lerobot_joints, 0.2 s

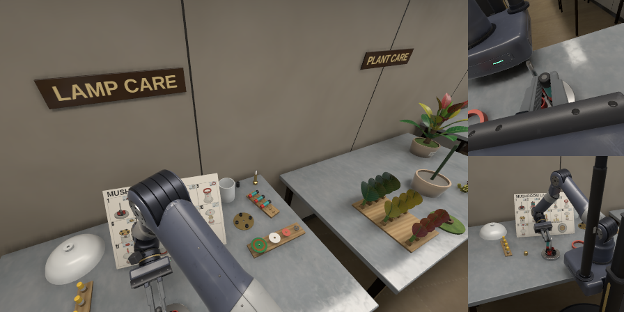R joints -25 63 77 24 103 16, 311 216 109, -92 0 -40, 0 100 1, 17. Torso joints 512. Base. Head -25 34. Camera 22 118 776, 75 -35 -56, -42 -91 0
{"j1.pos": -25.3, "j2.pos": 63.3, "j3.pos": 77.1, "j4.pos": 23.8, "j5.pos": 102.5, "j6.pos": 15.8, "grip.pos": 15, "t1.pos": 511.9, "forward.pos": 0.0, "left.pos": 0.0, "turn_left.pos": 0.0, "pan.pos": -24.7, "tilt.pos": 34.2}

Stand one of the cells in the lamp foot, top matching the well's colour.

{"j1.pos": -25.2, "j2.pos": 64.1, "j3.pos": 76.9, "j4.pos": 23.7, "j5.pos": 101.9, "j6.pos": 15.5, "grip.pos": 0, "t1.pos": 511.9, "forward.pos": 0.1, "left.pos": -0.1, "turn_left.pos": 0.0, "pan.pos": -24.7, "tilt.pos": 34.2}
